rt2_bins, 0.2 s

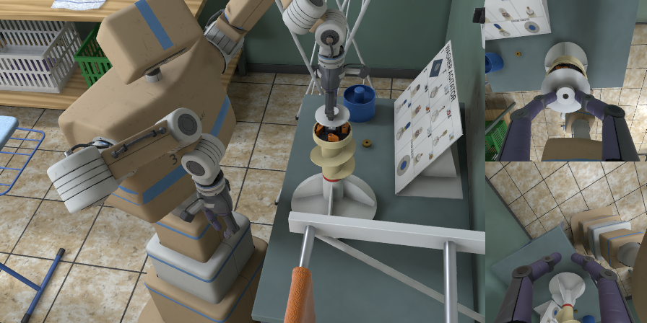R 300 -201 346, 0 0 -100, -96 27 0, 14, tips 0 -15 146, 0 15 147. L 386 200 397, 0 0 -100, 29 -96 0, 25, tips 0 21 146, 0 -21 146. Base. Camera 814 -750 1325, -42 55 -72, 86 50 -13

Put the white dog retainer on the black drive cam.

0 128 128 128 128 128 128 226 128 128 128 128 128 128 128 128 124 128 128 128 233 128 128 128 128 128 128 128 128 128
